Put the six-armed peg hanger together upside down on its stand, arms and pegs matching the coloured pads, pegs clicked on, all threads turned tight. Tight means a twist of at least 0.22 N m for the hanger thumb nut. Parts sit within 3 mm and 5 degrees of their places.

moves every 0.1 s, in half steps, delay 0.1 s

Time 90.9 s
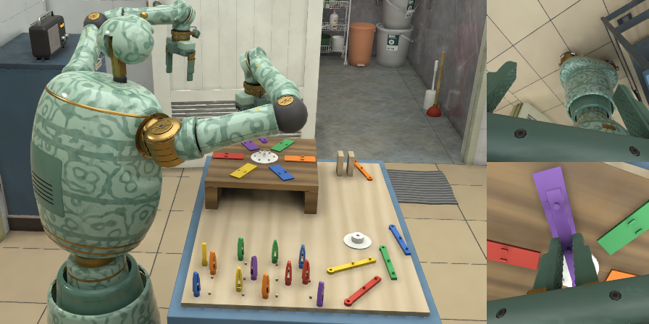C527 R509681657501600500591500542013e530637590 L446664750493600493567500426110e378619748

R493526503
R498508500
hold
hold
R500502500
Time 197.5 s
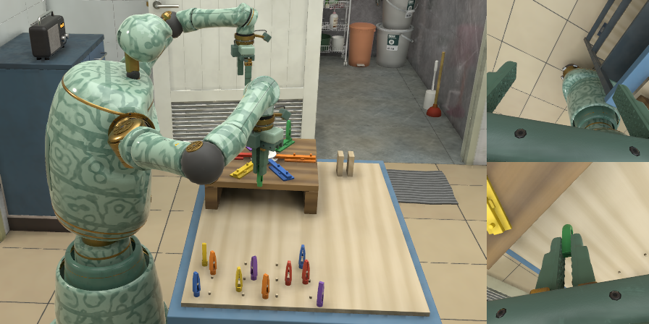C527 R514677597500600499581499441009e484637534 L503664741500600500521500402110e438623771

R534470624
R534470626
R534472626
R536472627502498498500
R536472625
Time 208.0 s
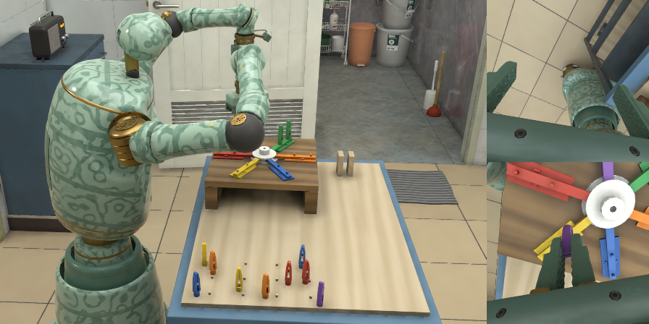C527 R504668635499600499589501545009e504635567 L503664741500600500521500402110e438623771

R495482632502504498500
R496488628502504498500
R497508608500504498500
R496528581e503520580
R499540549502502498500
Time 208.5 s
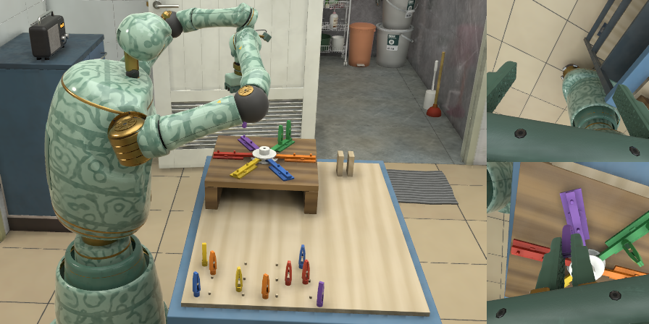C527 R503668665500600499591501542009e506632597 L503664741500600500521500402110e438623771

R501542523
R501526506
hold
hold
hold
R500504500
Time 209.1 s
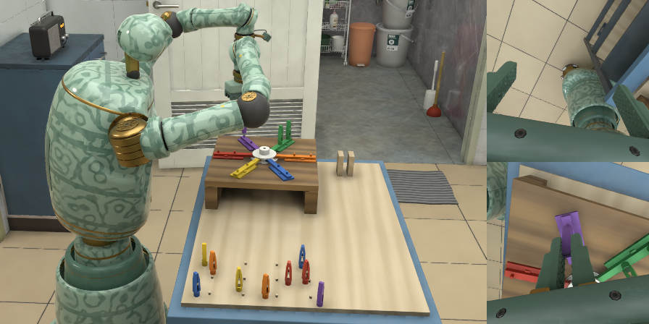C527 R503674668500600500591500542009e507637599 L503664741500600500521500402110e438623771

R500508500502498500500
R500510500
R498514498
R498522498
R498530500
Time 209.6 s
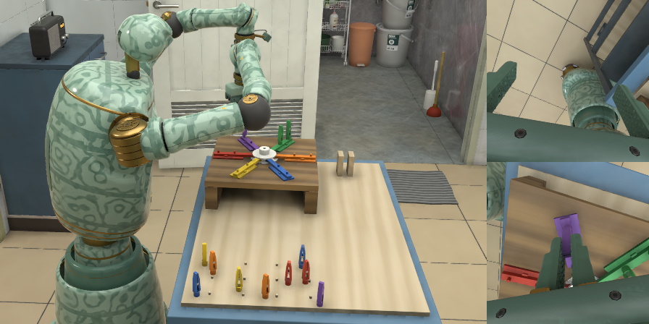C527 R503676668500600501591499542009e507639598 L503664741500600500521500402110e438623771

R500530500
hold
hold
hold
R500508500
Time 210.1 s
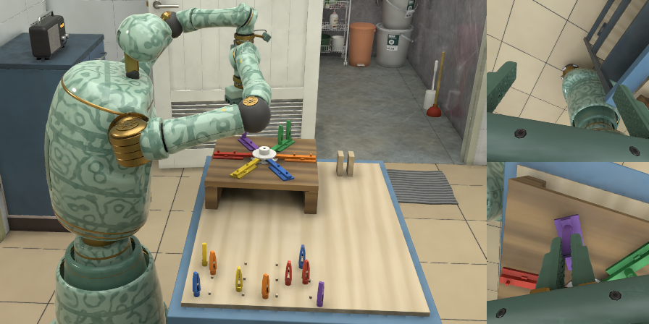C527 R503678668500600501591499542009e507640598 L503664741500600500521500402110e438623771

R500502500
R500500500
R500500500500500500521
hold
hold
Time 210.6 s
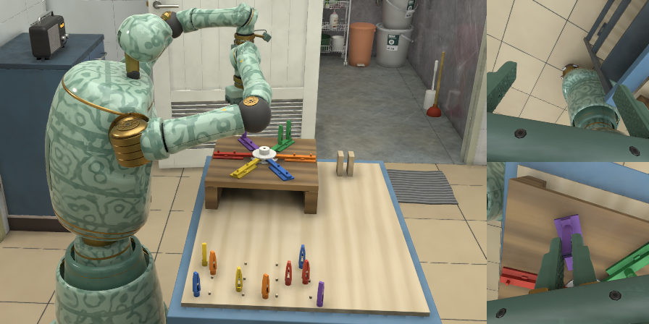C527 R503678668499600501591500542030e507640598 L503664741500600500521500402110e438623771

hold
R498494500
R498474500
R501454496
R504450480500506500500
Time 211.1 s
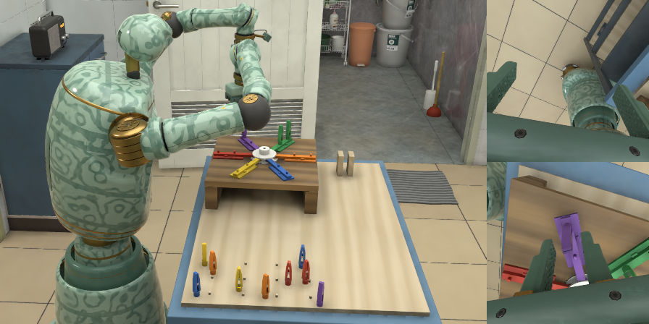C527 R503673668500600501591500542030e507636598 L503664741500600500521500402110e438623771

R507460459500514500500
R514482425500526500500
R520500398500534500500e505518405
R526512383500538500500e499528391
R527516377498540502500e489526385
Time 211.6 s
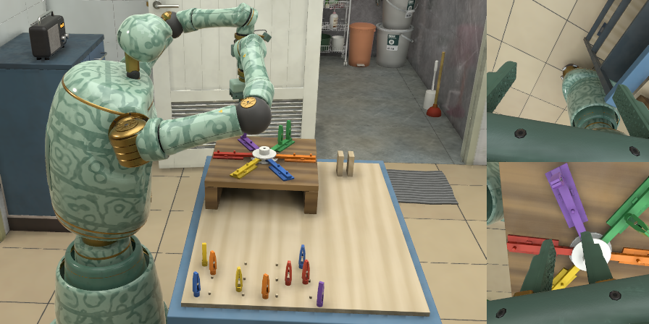C527 R508669647500600501598500519030e507637578 L503664741500600500521500402110e438623771

R528516375498542502500
R528518375498542500500
R526518373498542500500
R526518373498542500494
R528518375500542502500
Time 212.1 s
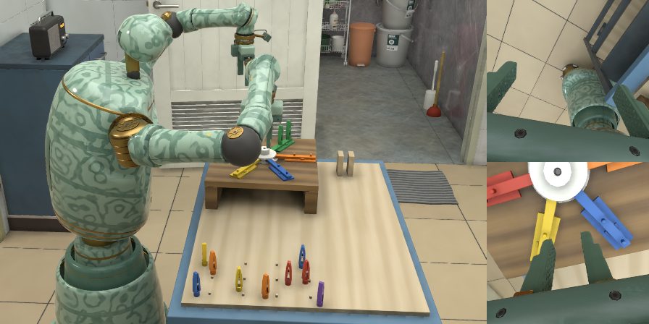C527 R515674613500600501598500480024e497642547 L503664741500600500521500402110e438623771

R528516375500542502500
R528516375498542500500
R528518375498542500500
R528518375498542500500
R528518375498542500500
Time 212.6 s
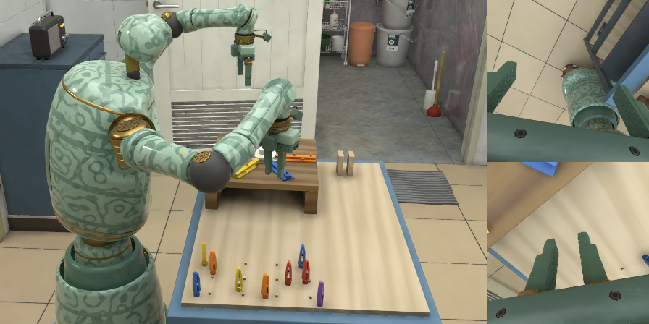C527 R523679580500600501583501444024e479647527 L503664741500600500521500402110e438623771

R528516373498542500500
R528518373498542500500
R530518373498542500500
R529518375498542500500
R528518373498542500500
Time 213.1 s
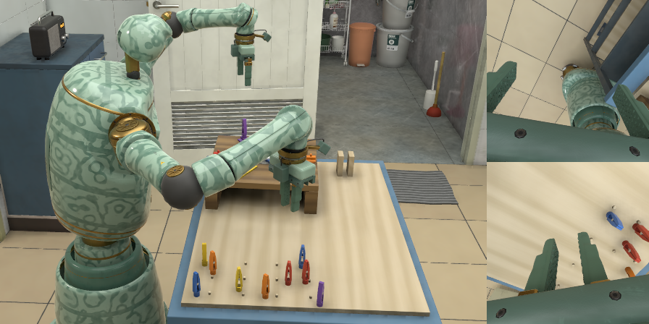C527 R530683547500600501556501417024e467650519 L503664741500600500521500402110e438623771

R528520375498540500500
R524528391498536500500
R519538412498530500500
R512542443498518500500
R506540473498508500500
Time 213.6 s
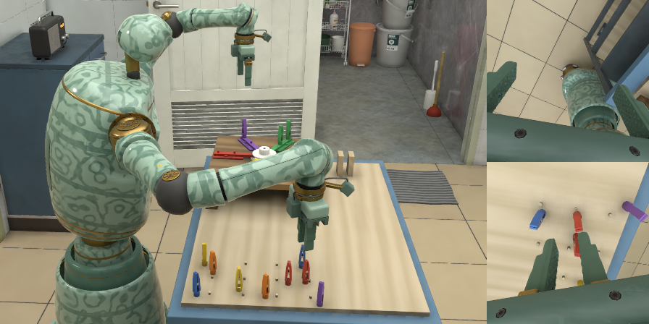C527 R536692521499600501529501404024e466652518 L503664741500600500521500402110e438623771

R502524490
R500508498498502500500
hold
hold
hold
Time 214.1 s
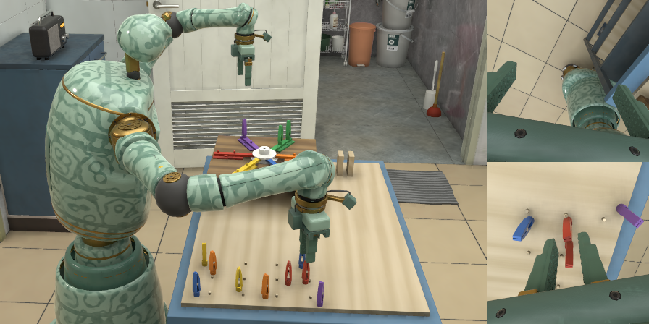C527 R536695520500600500528500404024e466653518 L503664741500600500521500402110e438623771

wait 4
R496522501
R496542501500498498500
R496540499
R498526500
R500512500500500500500
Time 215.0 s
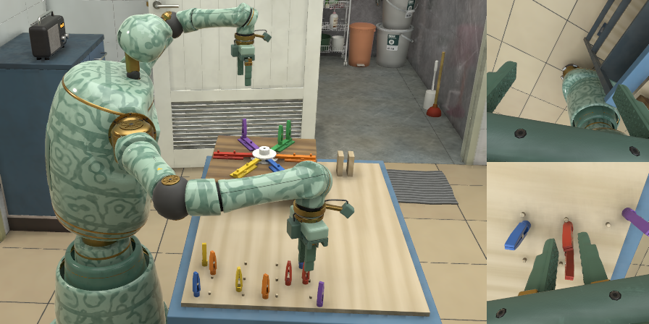C527 R536702520500600500529500404024e464655517 L503664741500600500521500402110e438623771

R500504500
hold
R498498500500500500476
R498498500
hold
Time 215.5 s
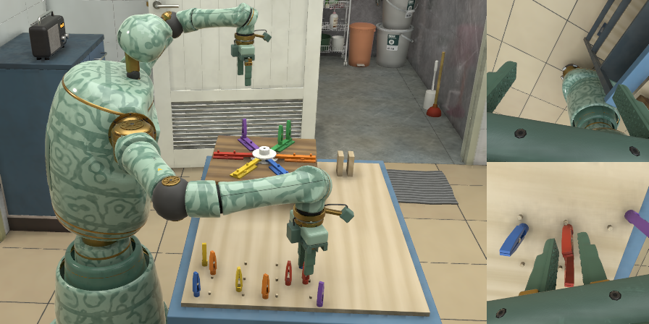C527 R536704520500600500529500404009e464655517 L503664741500600500521500402110e438623771

hold
hold
hold
R498470502
R496438507
R488412526500502500500
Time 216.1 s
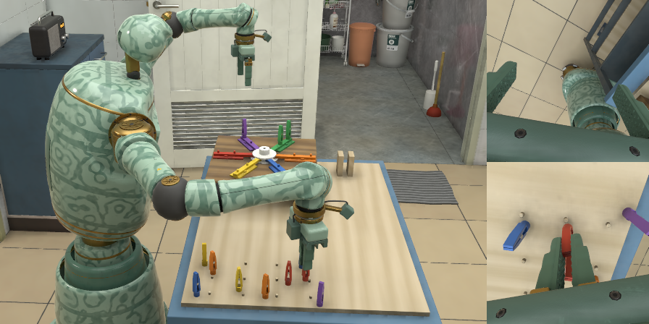C527 R536697521500600500529500404009e464654518 L503664741500600500521500402110e438623771

R477402548500504500500
R465412576500506502500
R456428597500508502500
R449448610500510502500
R446466617502512502500
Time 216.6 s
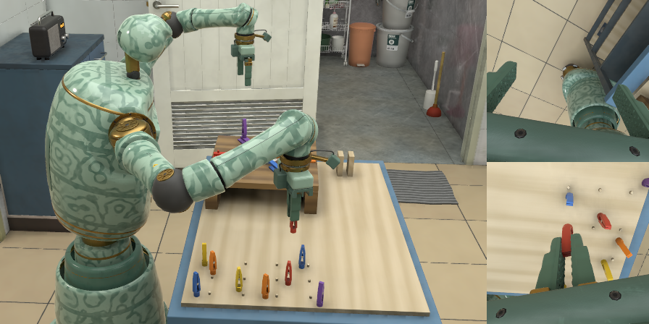C527 R526677542501600499522499403009e465650518 L503664741500600500521500402110e438623771

R444478623502512502500
R444486625502512502500
R444490625502510502500e535486518
R442492624502510502500e541484526
R442490622502512500500
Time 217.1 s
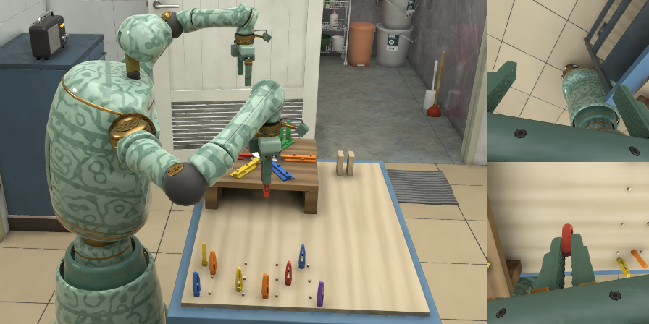C527 R512672575501600499512499401009e473647523 L503664741500600500521500402110e438623771

R444492623502512500500
R444492625502512502500e578490564
R444492625502512502500e582486582
R442492624502510502500e581484596
R442492624502510502500e580490612
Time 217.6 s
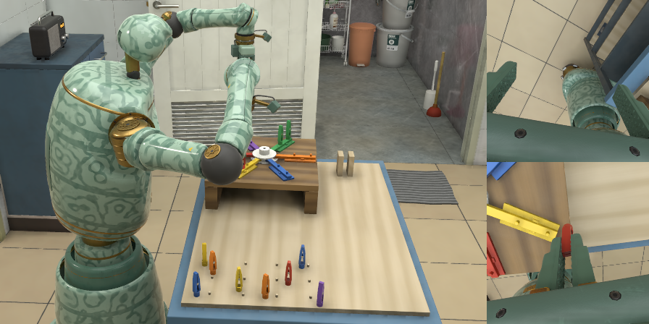C527 R498670607501600499501499400009e493643542 L503664741500600500521500402110e438623771

R444490625502512500500e572488629
R444492623502512500500e558484629
R450500608502510500500
R458510589502508500500
R473524556502506502500
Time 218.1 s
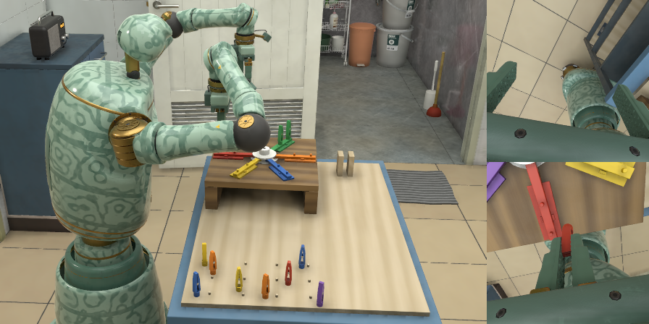C527 R484669637501600499492499400009e507640574 L503664741500600500521500402110e438623771

R486534528
R494526511
hold
hold
hold
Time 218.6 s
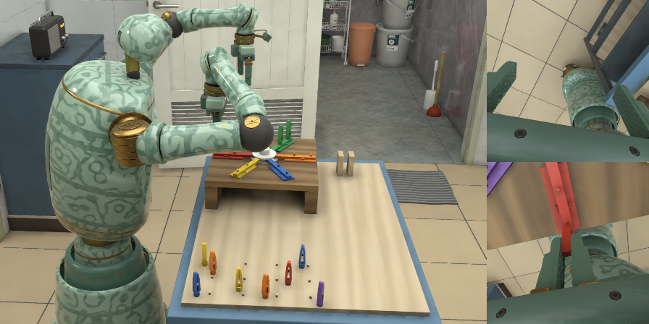C527 R483674641500600500491500400009e508644579 L503664741500600500521500402110e438623771

R500502500502500498500
R500506500
R498510500
R498516500
R498522498
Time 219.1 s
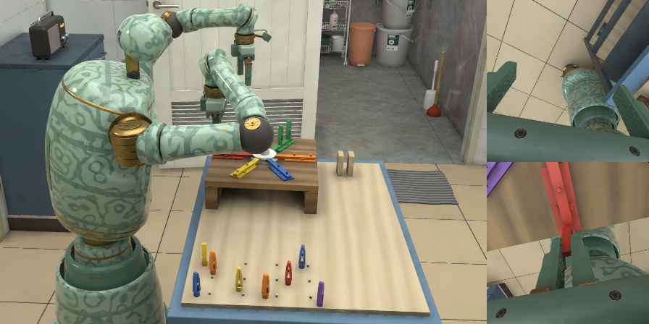C527 R483676641501600501491501400009e508645578 L503664741500600500521500402110e438623771

R498532498
R500532500
hold
hold
hold
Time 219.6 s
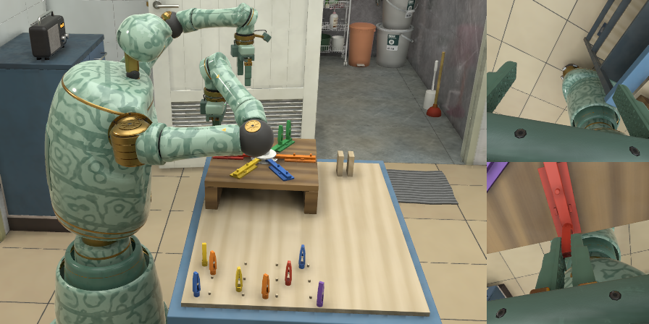C527 R483678641501600501490501400009e508647578 L503664741500600500521500402110e438623771

R500510500
R500502500
hold
R498502500500498500521
hold
hold
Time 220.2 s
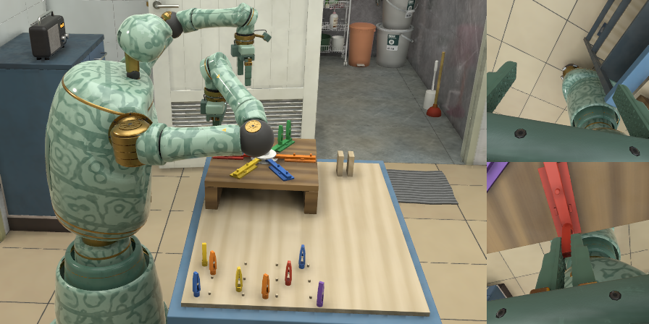C527 R483678641500600500491500400028e508647578 L503664741500600500521500402110e438623771

R500498502
R500494500
R500474500
R499452496
R505450479
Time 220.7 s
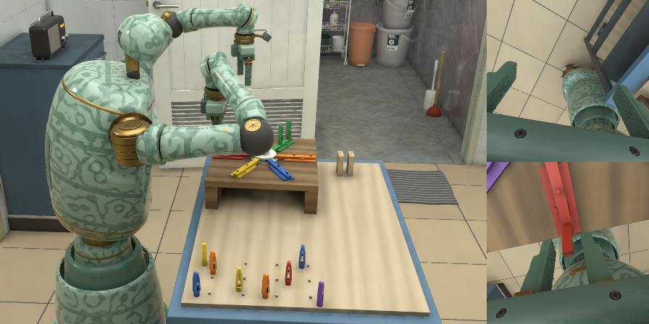C527 R483675641500600501491501400030e508643578 L503664741500600500521500402110e438623771

R514462456
R527484424
R535506395
R541516380
R541520378
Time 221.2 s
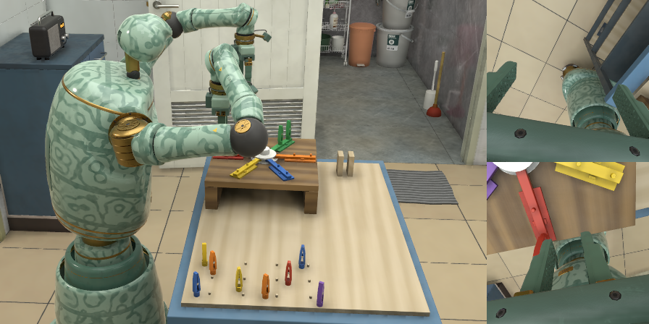C527 R489670622500600501491501400030e499642552 L503664741500600500521500402110e438623771

R543520378
R544520376500502500494
R544520376
R544522375
R544522376
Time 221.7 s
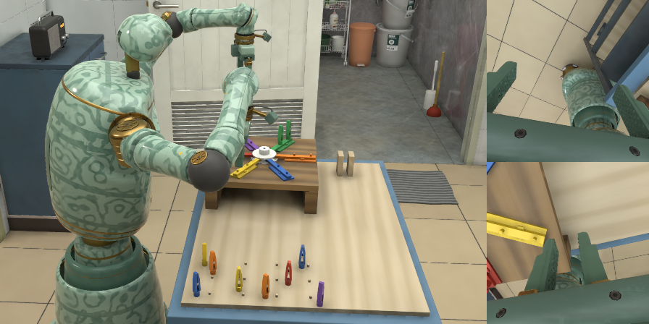C527 R501675589499600502491502400024e475647524 L503664741500600500521500402110e438623771

R544522376
R546520375
R546520375
R544522375
R544522376
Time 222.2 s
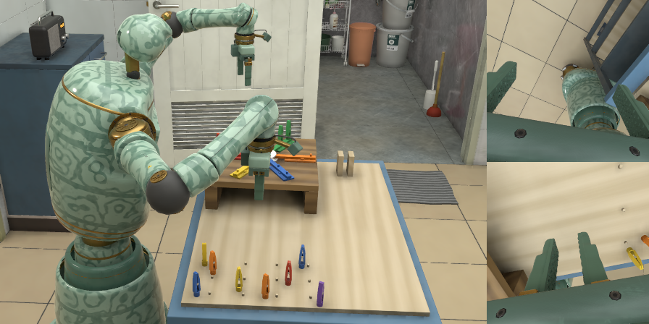C527 R513681556499600502491501400024e458652515 L503664741500600500521500402110e438623771

R544522375497500497500
R546522377
R541530390
R532540409
R521544441
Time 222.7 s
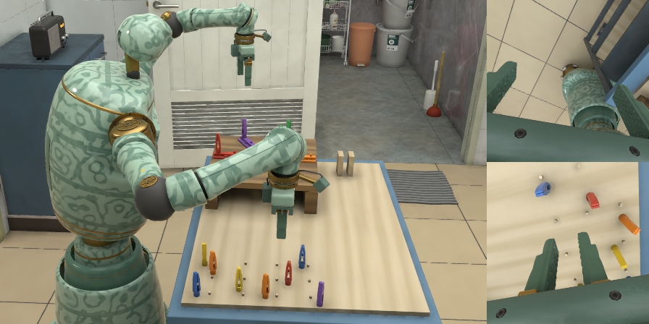C527 R524688525500600501491501400024e456653514 L503664741500600500521500402110e438623771

R510542472
R504526491
R500508498
hold
hold
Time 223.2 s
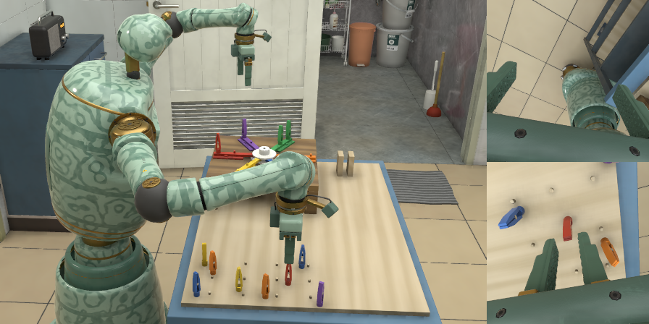C527 R526695519500600500491500400024e455654514 L503664741500600500521500402110e438623771

R498522500500502500500
R498544500500504500500
R498542500
R498528500
R500512500
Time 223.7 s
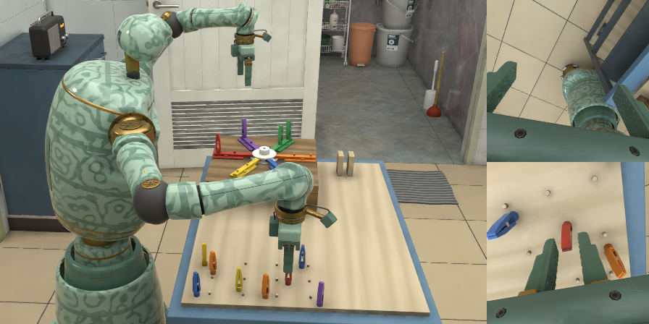C527 R526703519500600500489500401024e454655514 L503664741500600500521500402110e438623771

hold
hold
R498498502500500500476
hold
hold
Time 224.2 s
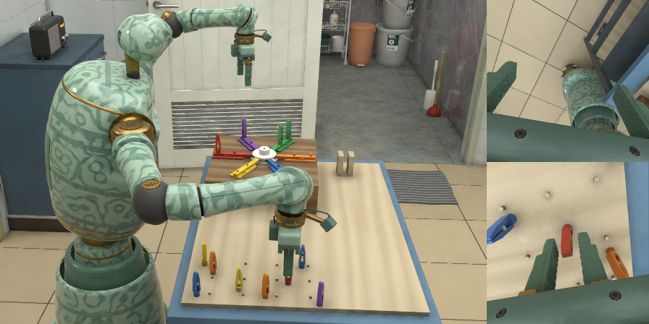C527 R526704519500600500489500401010e454655514 L503664741500600500521500402110e438623771

hold
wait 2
R500476502
R497450512
R489440539
R481442566
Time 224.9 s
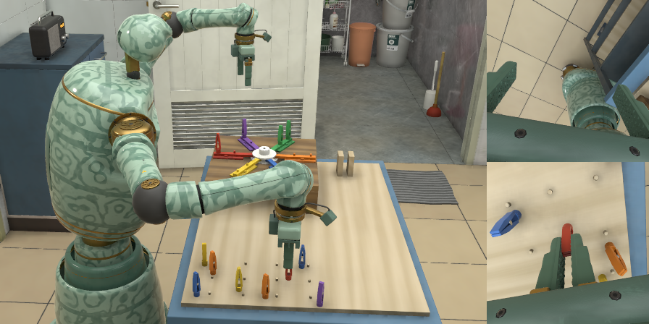C527 R525697521500600500489500401009e455654514 L503664741500600500521500402110e438623771

R473452592
R469464612
R467470620
R467472620
R467474620502498502500e544484516
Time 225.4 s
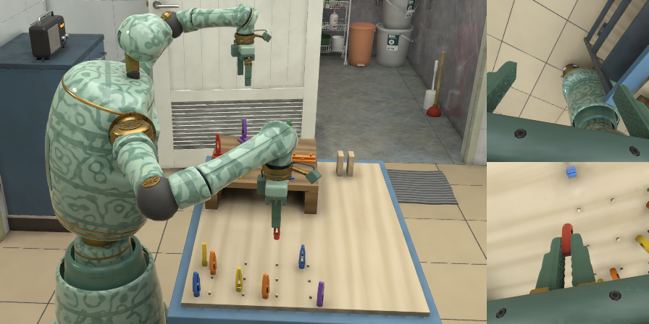C527 R518686548501600499489499401009e459653515 L503664741500600500521500402110e438623771

R467474620e551482521
R467472622e563480532
R467472622e569480540
R467472622
R467472622
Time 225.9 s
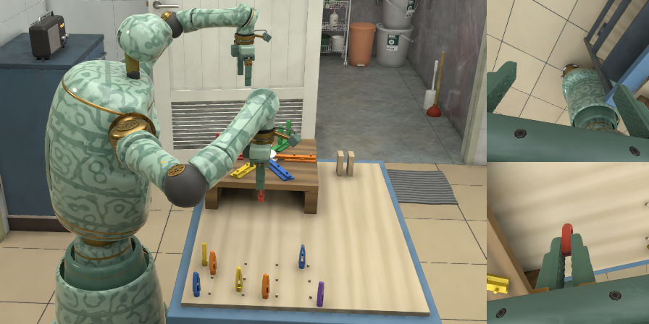C527 R510679581500600499490499401009e476647525 L503664741500600500521500402110e438623771

R467474622
R467472622500498500500
R467472622
R467474622
R467474620
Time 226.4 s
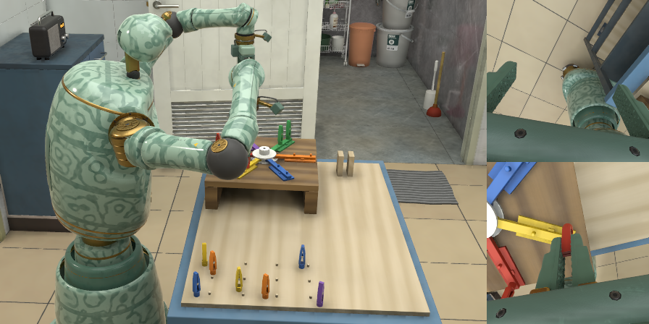C527 R502671613501600499490499400009e498641550 L503664741500600500521500402110e438623771

R468478616
R472494598
R477514575
R486528544
R495534521
